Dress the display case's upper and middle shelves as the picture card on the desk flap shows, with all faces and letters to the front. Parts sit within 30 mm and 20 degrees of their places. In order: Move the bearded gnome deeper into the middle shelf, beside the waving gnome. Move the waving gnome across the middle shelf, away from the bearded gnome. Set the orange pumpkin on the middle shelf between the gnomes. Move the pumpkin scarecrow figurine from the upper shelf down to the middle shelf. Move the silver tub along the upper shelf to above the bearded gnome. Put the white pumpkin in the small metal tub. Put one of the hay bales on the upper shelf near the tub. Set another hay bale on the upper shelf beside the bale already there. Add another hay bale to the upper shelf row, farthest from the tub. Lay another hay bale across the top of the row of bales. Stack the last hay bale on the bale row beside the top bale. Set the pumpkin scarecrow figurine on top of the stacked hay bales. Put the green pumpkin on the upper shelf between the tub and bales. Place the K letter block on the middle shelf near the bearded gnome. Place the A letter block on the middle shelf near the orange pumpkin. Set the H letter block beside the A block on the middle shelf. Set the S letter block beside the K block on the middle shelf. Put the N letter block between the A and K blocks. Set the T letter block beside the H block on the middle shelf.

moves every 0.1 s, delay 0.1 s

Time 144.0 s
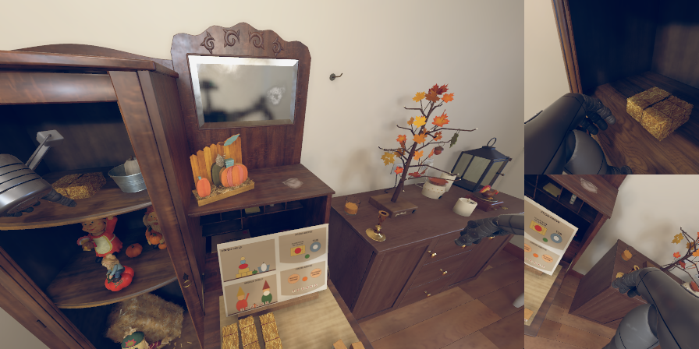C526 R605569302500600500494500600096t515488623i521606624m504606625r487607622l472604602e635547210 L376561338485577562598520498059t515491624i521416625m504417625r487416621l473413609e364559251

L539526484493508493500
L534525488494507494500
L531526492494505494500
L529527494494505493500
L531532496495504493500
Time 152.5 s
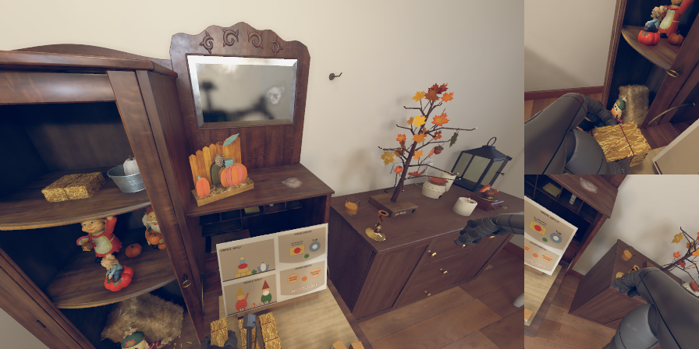C526 R605569302500600500494500600096t515488623i521606624m504606625r487607622l472604602e635547210 L469666314483571569597500524045t516483624i521423625m504423625r487424621l473425609e448641232

L491479505495506498500e498500496
L480468509496506498500e492500497
L469463513499505500500
L460461516502502501500
L456462516505500502500
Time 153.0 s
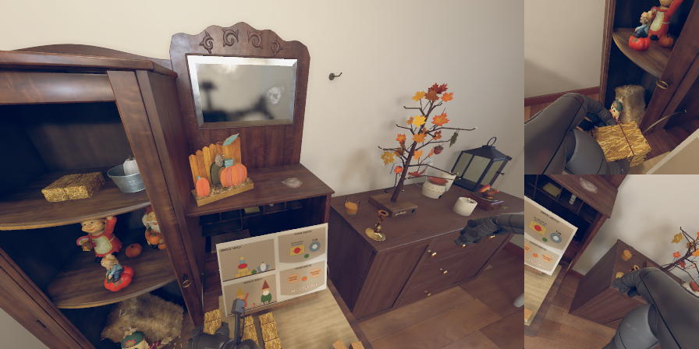C526 R605569302500600500494500600096t515488623i521606624m504606625r487607622l472604602e634547210 L462656317489574566598499517045t516483624i521423625m504423625r487424621l473425609e444641232

L454464516508498503500
L454465515509496504500e472498510
L454464513510495505500e473497512
L454463511511493505500t498486498r501502500e478497510
L454462508511492506500e492499503
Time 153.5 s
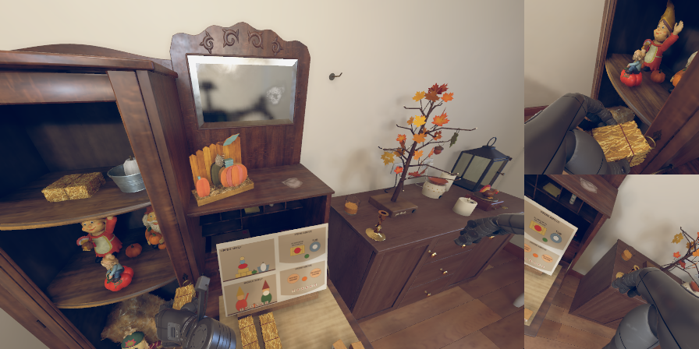C526 R605569302500600500494500600096t515488623i521606624m504606625r487607622l472604602e635547210 L441637324483565574598502521045t516483624i521423625m504423625r487424621l473425609e432640236

L456461505510490506500e497499504
L458459500509489507500e497499508
L461457497509488507500e503500510
L462456494508487507500e504501514
L463454492508486507500e500499520
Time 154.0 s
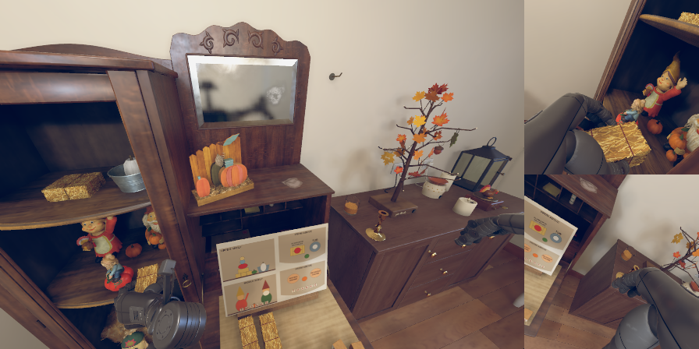C526 R605569302500600500494500600096t515488623i521606624m504606625r487607622l472604602e635547210 L419617325465549580593507537045t514484624i521423625m504423625r488424622l473424609e429640240

L465454491506487507500e494497525
L465453491505487506500e503497527
L465452491504489505500t500485498m499503499e503496531
L465452493503490505500e499493535
L464452496502492504500e499491539
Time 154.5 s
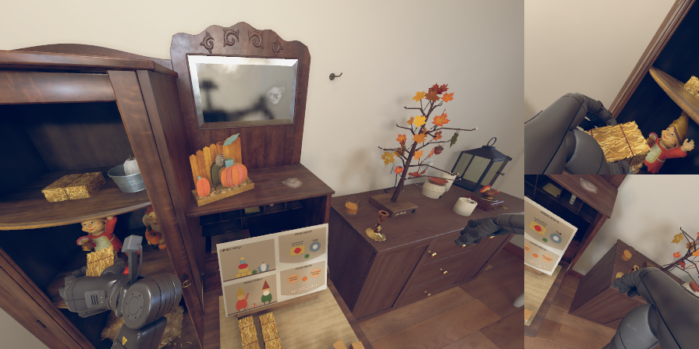C526 R605569302500600500494500600096t515488623i521606624m504606625r487607622l472604602e635547210 L401594320444537574582511556045t514484624i521423625m504423625r488424622l473424609e430639251

L463454498501494503500e496487541
L464458501500497502500e498485541
L465462504e497483539
L468467507499500500500e499482536
L469471509498501500500e501481534
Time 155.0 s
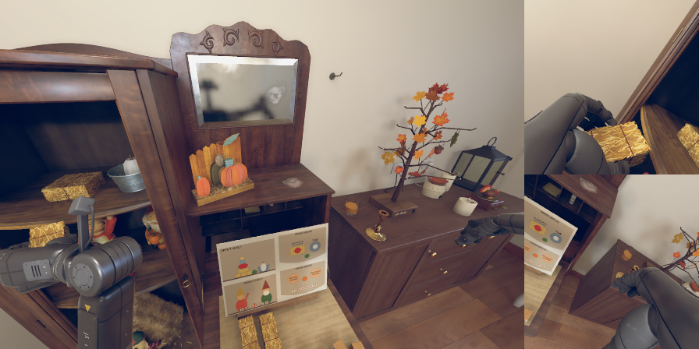C526 R605569301500600500494500600096t515488623i521606624m504606625r487607622l472604602e635547209 L382570319437533570577514563045t514484624i521423625m503423625r488424622l473424609e428630274

L466471513497503500500
L460470518496505499500
L455469524495506498500
L452473530494508496500
L453479535494509495500t501485498i501507499l499500500e471464524
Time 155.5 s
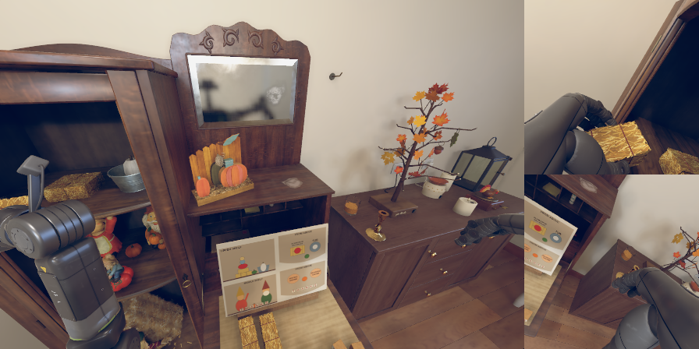C526 R605569301500600500494500600096t515488623i521606624m504606625r487607622l472604602e635547209 L364556328442540572581516556045t514484624i521423625m503423625r488424622l473424609e420616291

L454484538494510495500e472465518
L457489540494510495500e476467515
L460494540493509494500e480468513
L465499538494508494500e483471511
L470502534494507494500
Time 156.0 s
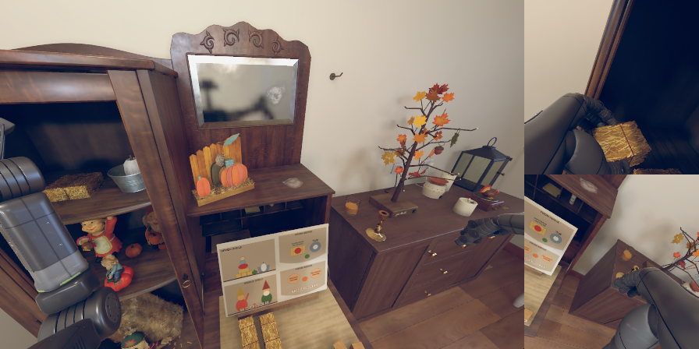C526 R605569301500600500494500600096t515488623i521606624m504606625r487607622l472604602e635547209 L346551344457551574590514542045t515483625i522423625m503423625r488424622l472424609e411603298

L474506532494507493500
L474508531494507493500m501503500r500503500l501501500
L474514532493506491500
L476520531492506490500
L483523522493504492500
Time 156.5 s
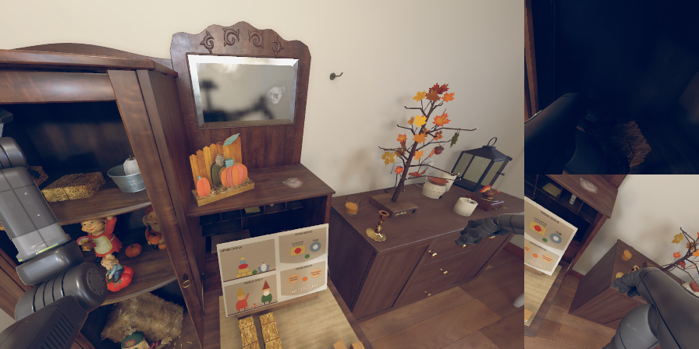C526 R605569301500600500494500600096t515488623i521606624m504606625r487607622l472604602e635547209 L332554360473563573595506530045t515483625i522423625m504423625r488424622l473424609e405590302

L492523512495502495500
L498519504
L500514501499500499500
hold
hold
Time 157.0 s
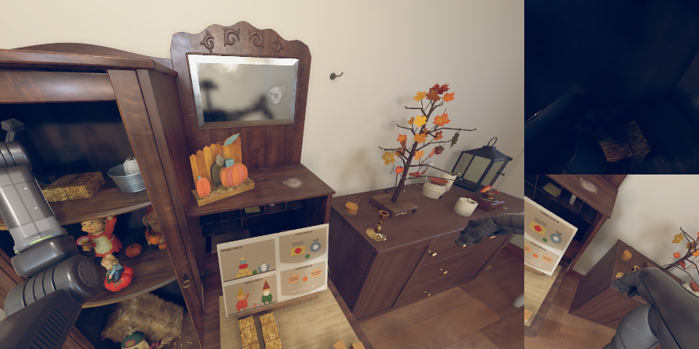C526 R605569301500600500494500600096t515488623i521606624m504606625r487607622l472604602e635547209 L328564366481570568597500526045t515483625i522423625m504423625r488424622l473424609e403587302

hold
L500501500
hold
Lt500493499i500504500m500502500r500502500
L500500500t499500500i499500500m499500500r499500500l499500500
Lt500501500i500499500m500499500r500499500l500499500
Lt500501500i500498500m500498500r500498500l500498500
